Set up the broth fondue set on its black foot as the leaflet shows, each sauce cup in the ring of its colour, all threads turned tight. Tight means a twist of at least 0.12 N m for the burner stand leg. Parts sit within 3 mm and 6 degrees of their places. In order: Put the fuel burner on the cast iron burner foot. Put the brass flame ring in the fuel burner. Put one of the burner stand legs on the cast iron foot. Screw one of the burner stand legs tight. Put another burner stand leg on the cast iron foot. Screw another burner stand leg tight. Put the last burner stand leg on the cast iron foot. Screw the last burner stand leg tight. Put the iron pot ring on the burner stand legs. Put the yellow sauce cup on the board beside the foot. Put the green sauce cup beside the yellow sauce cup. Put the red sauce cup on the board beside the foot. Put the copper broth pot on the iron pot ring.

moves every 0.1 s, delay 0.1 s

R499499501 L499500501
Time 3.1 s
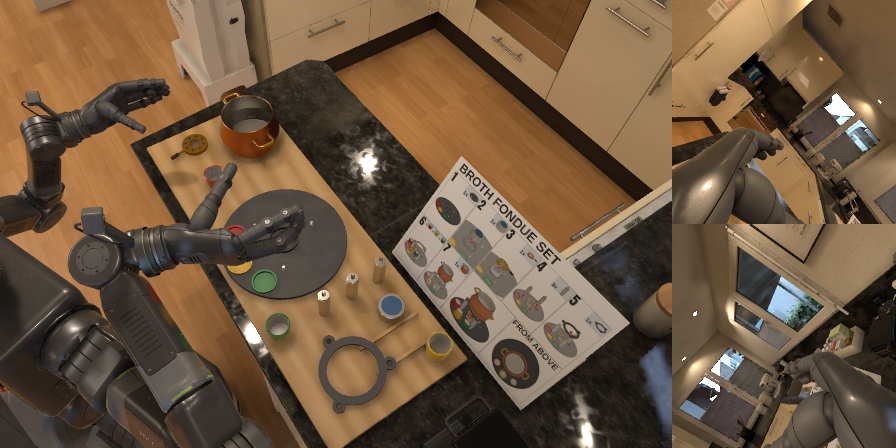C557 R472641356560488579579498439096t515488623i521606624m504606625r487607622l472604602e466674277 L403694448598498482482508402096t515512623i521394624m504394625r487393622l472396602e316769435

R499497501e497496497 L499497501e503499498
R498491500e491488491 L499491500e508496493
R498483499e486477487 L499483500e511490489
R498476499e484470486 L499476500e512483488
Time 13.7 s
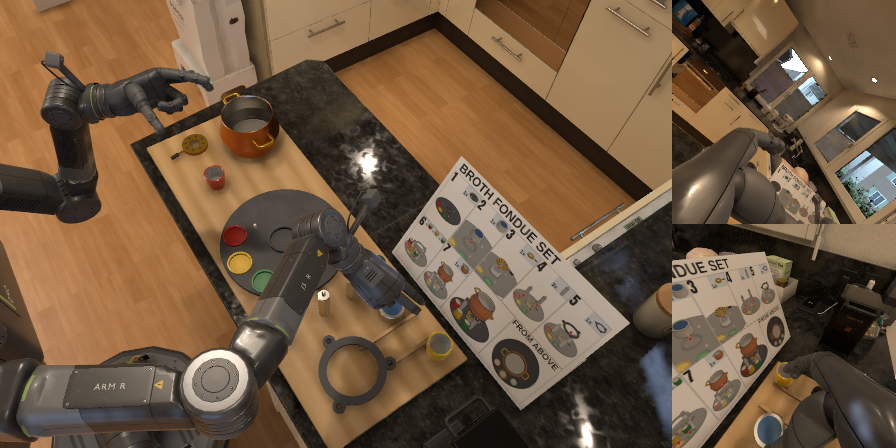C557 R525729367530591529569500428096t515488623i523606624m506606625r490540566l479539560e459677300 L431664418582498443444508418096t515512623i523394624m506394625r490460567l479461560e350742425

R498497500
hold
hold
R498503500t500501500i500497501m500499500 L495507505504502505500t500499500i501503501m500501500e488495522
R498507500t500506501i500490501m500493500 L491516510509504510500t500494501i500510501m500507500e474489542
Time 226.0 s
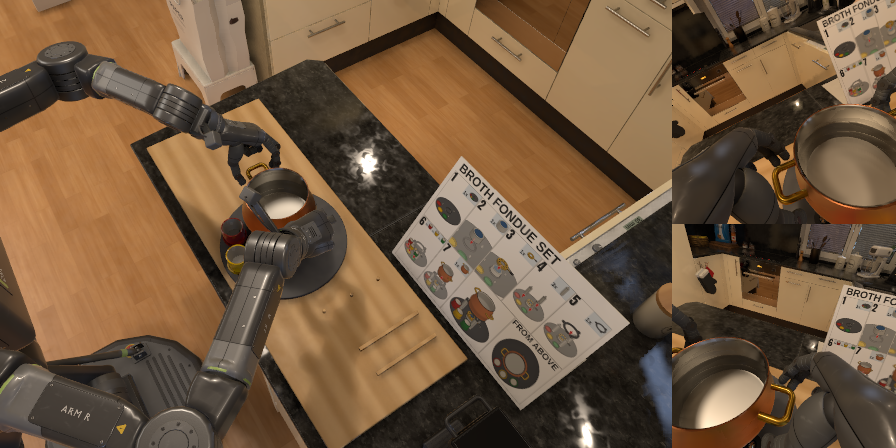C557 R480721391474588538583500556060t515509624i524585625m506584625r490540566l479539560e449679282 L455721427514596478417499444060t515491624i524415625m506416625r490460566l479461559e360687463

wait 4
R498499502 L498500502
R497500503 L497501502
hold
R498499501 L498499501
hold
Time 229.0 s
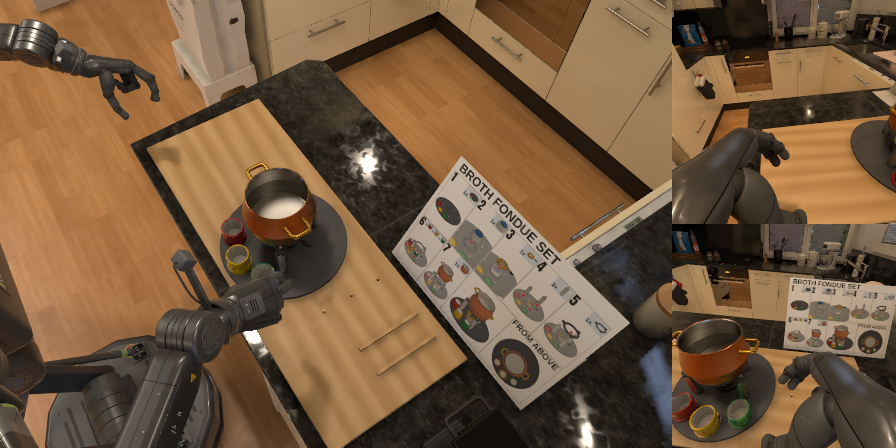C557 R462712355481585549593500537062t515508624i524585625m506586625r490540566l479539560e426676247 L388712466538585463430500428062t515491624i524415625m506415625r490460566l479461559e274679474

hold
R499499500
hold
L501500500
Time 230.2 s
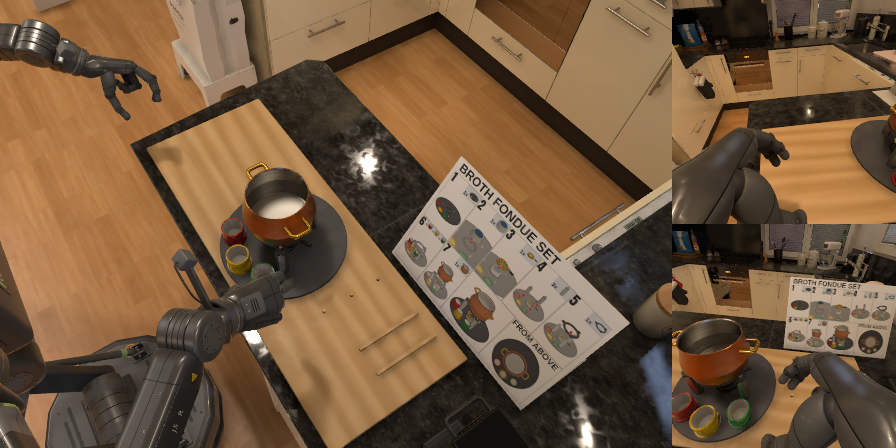C557 R462712355481585549593500537062t515508624i524585625m506586625r490540566l479539560e426676247 L388712466538585463430500428062t515491624i524415625m506415625r490460566l479461559e274679474

hold
hold
hold
hold
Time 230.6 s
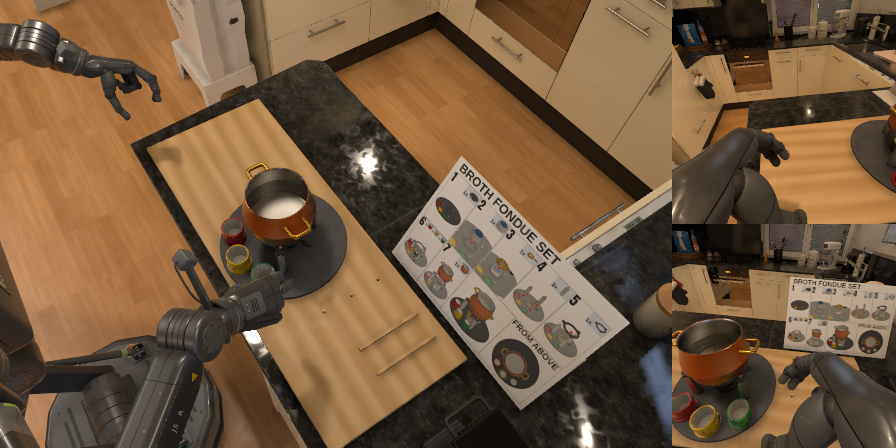C557 R462712355481585549593500537062t515508624i524585625m506586625r490540566l479539560e426676247 L388712466538585463430500428062t515491624i524415625m506415625r490460566l479461559e274679474

done
